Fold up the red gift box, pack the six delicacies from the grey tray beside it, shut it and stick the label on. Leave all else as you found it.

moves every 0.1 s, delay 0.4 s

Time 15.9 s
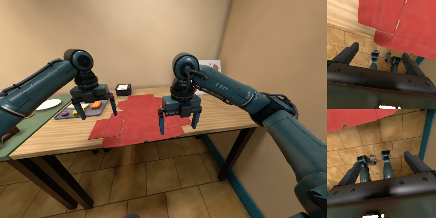C532 R511571322500600499597500524110e578547317 L431568341500600500597500524110e397545281 E486532

hold
R500498500 L500498500
R500493500e500493500 L500493500e500493500
R500487500e500486500 L500486500e500486500
R500481500e500482500 L500480500e500482500
R500476500e499478500 L500476500e501478501
R500474500e499476500 L500475500e501476500
R500476500e500477500 L500476500e500476500
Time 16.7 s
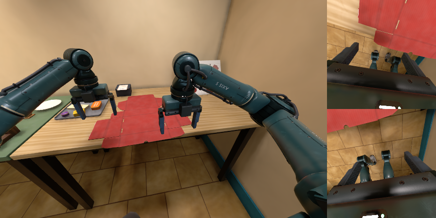C532 R511570321500600499597500524110e578548317 L431568341500600500597500524110e397545281 E486532

R500478500e500478500 L500479500e500478500
R500480500e500479500 L500480500e500479500
R500481500e500481500 L500481500e500482500
R500483500e500482500 L500482500e500482500
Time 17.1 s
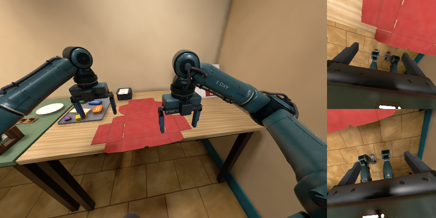C532 R511569322500600499597500524110e578547317 L431566341500600500597500524110e398545281 E486532

R500484500e500484500 L500484500e499484500
R500482500e500483500 L500483500e500483500
R500479500e500479500 L500479500e500479500
R500478500e500478500 L500478500e500478500
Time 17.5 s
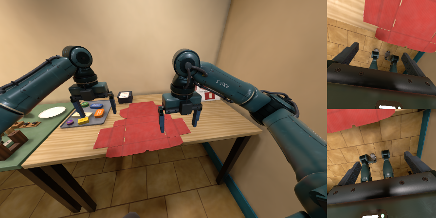C532 R511568322500600499597500524110e578547317 L431566341500600500597500524110e398545281 E486532

R500480500e500479500 L500479500e500479500
R500482500e500481500 L500482500e500482500
R500486500e500485499 L500487500e499485500
R500492500e502489499 L500493500e498490499
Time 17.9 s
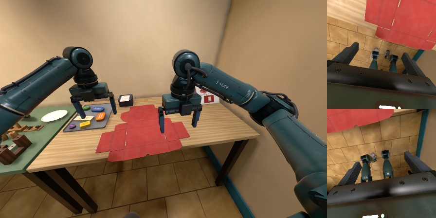C532 R511569322500600499597500524110e578547317 L431566341500600500597500524110e398545281 E486532

R500498500e502494499
Re500500500 Le500500500
hold
hold
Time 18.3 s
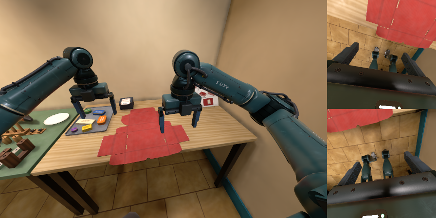C532 R511570322500600499597500524110e578547317 L431567341500600500597500524110e398545281 E486532

hold
hold
L498500500502499501500
L496500500505499503500
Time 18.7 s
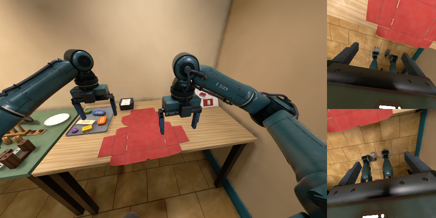C532 R511570321500600499597500524110e579547317 L431568341500600500597500524110e397545281 E486532

L493499500509498505500
L491499500511498506500e485498489
L490499499514498506500e482498486
L491498497516498506500e480501483
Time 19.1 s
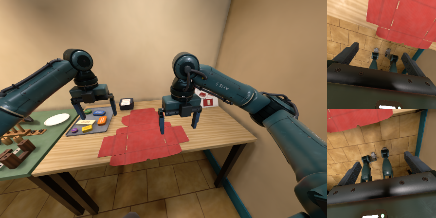C532 R511570321500600499597500524110e578547317 L430568341499600502597501525110e397545281 E486532

L493498495517498506500e479501481
Re499501500 L495498492517500505500e479501480
L498498490517501504500e480500479
Re500502500 L501498487516502503500e482501479
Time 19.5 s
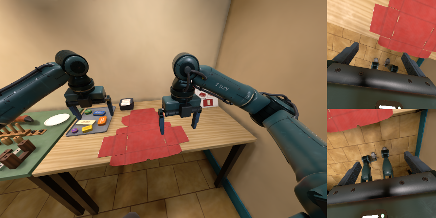C532 R511571321500600499597500524110e579547317 L426568340490597521596504528110e391545276 E486532

L503499486515503502500e485501480
L505498486513503501500e487500482
L505500486509503501500e488500484
Re501498500 L504500489506503500500e491500487
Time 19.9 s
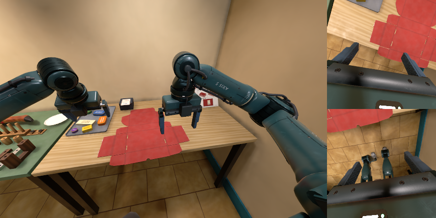C532 R511570321500600499597500524110e578547317 L425567337483588545596504529110e382545268 E486532

L503499493504502500500
L502501497502501500500
L501501500
hold
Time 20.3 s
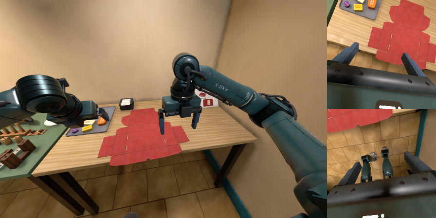C532 R511570321500600499597500524110e578548317 L427567330484578560597501525110e376546260 E486532

hold
hold
R499500500
R497501499499501502500
R494502497499502503500
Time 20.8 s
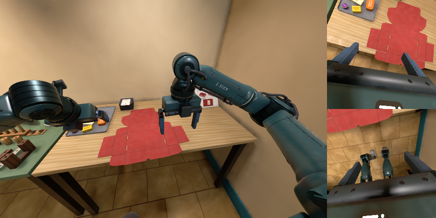C532 R511571321500600499597500524110e579547317 L427567329485577562597500524110e374546257 E486532

R492502496498504504500e503498499
R488502495497505506500e504497499
R486503494496506508500e502499499
R483503492495507509500e503501499
R481501491494508510500e502500499
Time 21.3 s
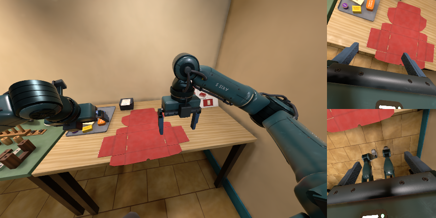C532 R510571321498600498597503522110e578547317 L427567329485577562597500524110e374546257 E486532

R479501489493510511500e505499498
R476500488491511513500e505500498
R474498488489513514500e505501498
R473496487487514514500e505500498
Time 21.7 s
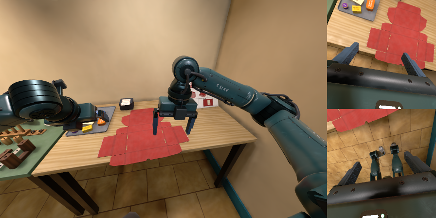C532 R503572318487599493598514513110e580547316 L427567329485577562597500524110e374546257 E486532

R472491486486515515500e507499497
R471490486483516515500e506500498
R471487488481517516500e506499497
R471483490479519516500e506502497
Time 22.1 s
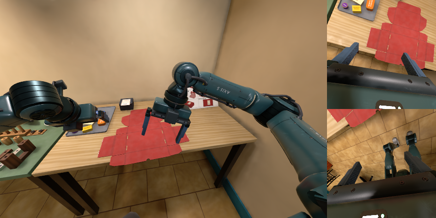C532 R493572313467593484595532493110e581547316 L427567329485577562597500524110e374546257 E486532

R472479492476520516500e506501497
R474478495474520516500e509500496 L500501499
R475473499472521516500e509498496
R478471503470521516500e509499496
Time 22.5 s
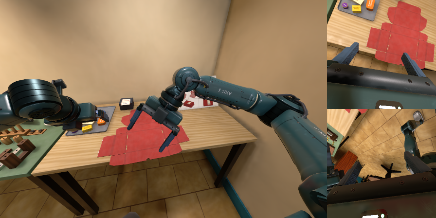C532 R481567307443578474580546462110e583546315 L427567329485577562597500524110e374546257 E486532

R482471510468521517500e507503496
R485469516467521517500e508502496
R490468521465521518500e506501496
R495468526464521519500e509500495
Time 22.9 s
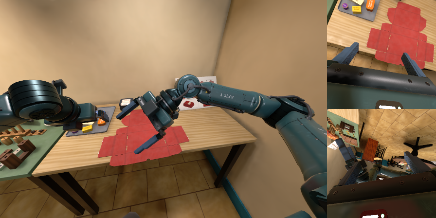C532 R469558305419551471552539424110e586546313 L427567329485577562597500524110e374546257 E486532

R500470532462520519500
R505470538460519520500
R510473542458519522500
R516474545457519524500e503500498
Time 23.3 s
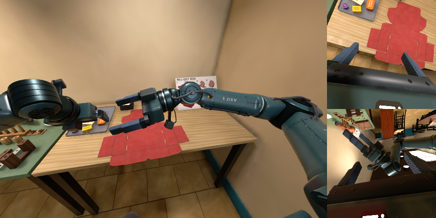C532 R462544312403516484517502401110e590546312 L427567329485577562597500524110e374546257 E486532

R522477549455518526500e504501498
R527482551453517528500e502504499
R530491550451517530500e498504501
R532501547450517530500e496503502
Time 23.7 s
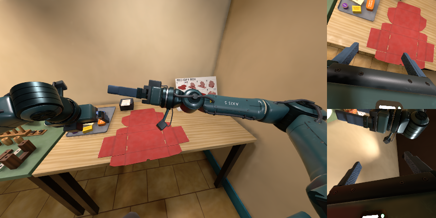C532 R464533327402485513497446416110e592547310 L427568329485577562597500524110e374546257 E486532

R531508541452516530500e497502502
R530517533455516528500
R528525525457515526500
R525530517460515523500e494504503
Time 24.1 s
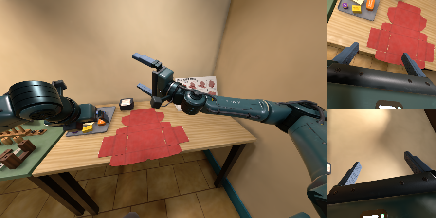C532 R475525349421472555513405471110e593547310 L427567329485577562597500524110e374546257 E486532

R522532509463515520500e494501503
R520533502465515518500e494503503
R519533497467515515500e497502502
R518533492470515512500
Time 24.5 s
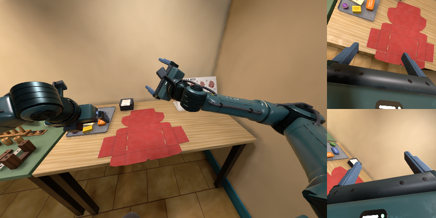C532 R488533364446494584552420528110e591550311 L427568329485577562597500524110e374546257 E486532

R516530488473514510500
R514528485475513508500
R513524484478512506500
R512521484480511505500
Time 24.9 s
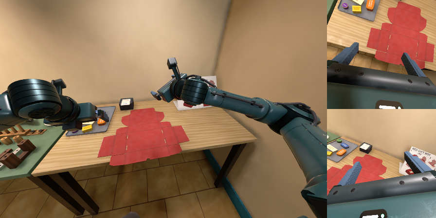C532 R498546366463528589579459546110e590550311 L427567329485577562597500524110e374546257 E486532

R510517484483510503500
R509514485486508502500
R508511487488506501500
R507509489491505501500
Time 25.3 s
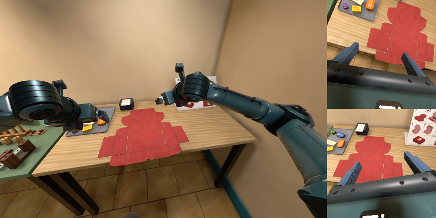C532 R504559359475556579591486539110e589552312 L427567329485577562597500524110e374546257 E486532

R504506491493504501500
R503504494495503500500
hold
hold
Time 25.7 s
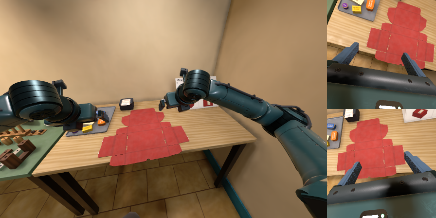C532 R508565353482572567596497529110e588553312 L427567329485577562597500524110e374546257 E486532

R500500500
B505499499
B516498496
B529497492
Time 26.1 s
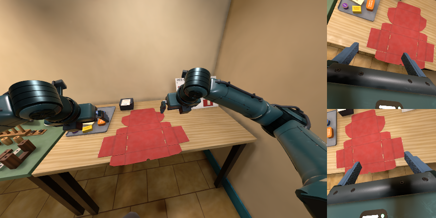C532 R510567350484577562597500524110e587554312 L427567329485577562597500524110e374546257 E486532

B541496489
B551494487
B558493485
B562493484
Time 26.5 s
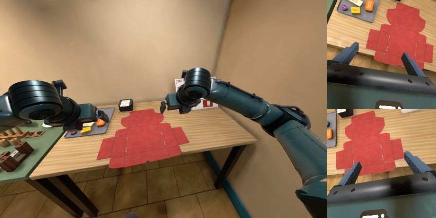C532 R510567350484576563597500524110e587554312 L427567329485576563597500524110e374546256 E486532

B562493483
B560493484
B556493485
B549494487
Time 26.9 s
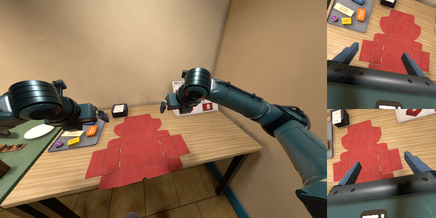C532 R510567350484576563597500524110e587554310 L427567329485577562597500524110e374546253 E486532

B539496490
B527497493
B514498496
hold
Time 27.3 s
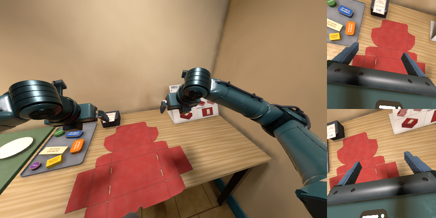C533 R510567350484577562597500524110e587554310 L427567329485577562597500524110e374546254 E486532

hold
hold
hold
hold
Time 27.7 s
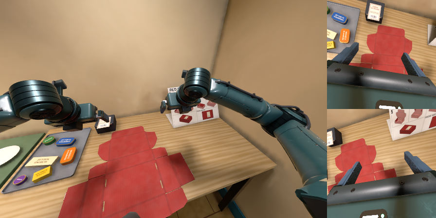C533 R510567350484577562597500524110e587554312 L427567329485577562597500524110e374546257 E486532

hold
hold
E508509
E530532
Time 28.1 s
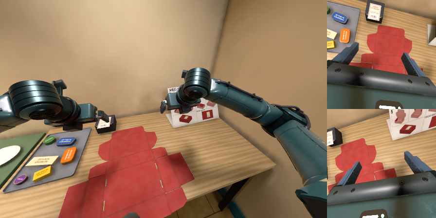C532 R510567350484577562597500524110e587554312 L427567329485577562597500524110e374546257 E486532

E557560
E575579
E573577
E551554
hold
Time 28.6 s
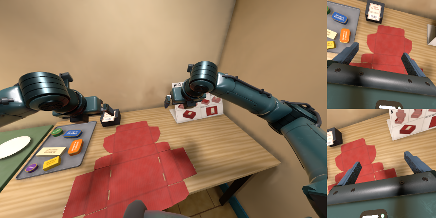C536 R518565349488576563598500518110e593552307 L434565334489577563598500517110e377544266 E490536

hold
hold
hold
hold
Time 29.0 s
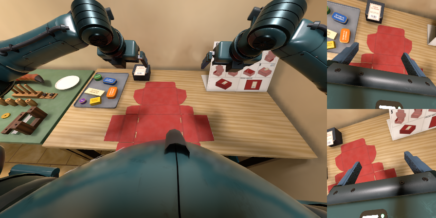C554 R551558342506577564599500490110e612545280 L467559351507577564599500489110e393538301 E506553

hold
R492508491497494498460 L501508496496495498460
R483517480493486497460 L502517491491489495460
R476525471490480496460 L502525488487484493460
R472530466488476494460 L503530485485481492462
R470532463487475493460 L503531484484480492500
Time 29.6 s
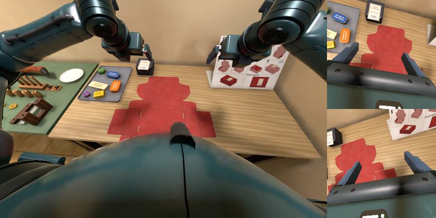C555 R554558341508577564599500488110e613545278 L469558352508577564599500487110e394537304 E507555

R470532463486475494460 L503531483484479491500
R470531462486474494460 L504531483484479491500
R470531462487474494460 L505531483483479491500e504515500
R472531462487475494460 L505531483483480491500e502515498
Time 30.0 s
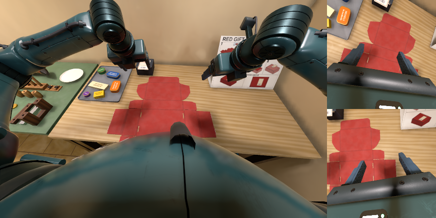C555 R544568330497584554599494516079e612548278 L470568347503586551599490510080e397541306 E507555

R472531462486475494460 L505531483484480492500e500517496
R472531462486474494465 L505530483484479491500
R473530463487475494500 L505528484484480491500
R479523470490480495500 L504523487487484493500
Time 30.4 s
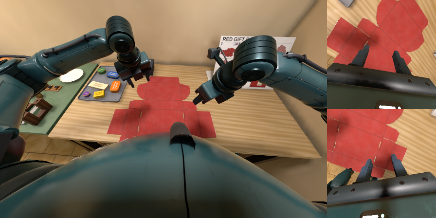C555 R531581313488594533584492554043e608553282 L472581339503596529588484544060e400548307 E507555

R485516478493486497500 L503516491491489495500
R492509489496493499500 L502508495496494498500
R498503497
R500500500 L500500500500500500500
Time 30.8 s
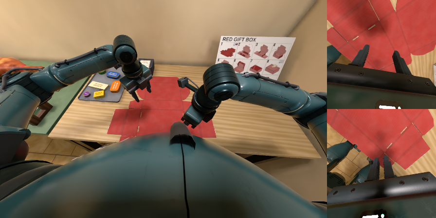C555 R519595296489599509557499582007e598559288 L474595332510599506569489572060e400556304 E507555

R500499500500500500500 L500500500
L502503500499498499536
L513517498497489496500
L525533495495480493500
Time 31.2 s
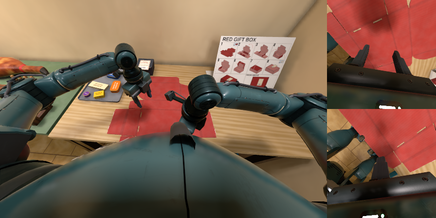C555 R515599291491600500546504589000e593562290 L475599330514599500560492580060e399559303 E507555

L531540493494475492500
L531540494493474491500
L531540495493474491500e511526492
L529539495494475492500
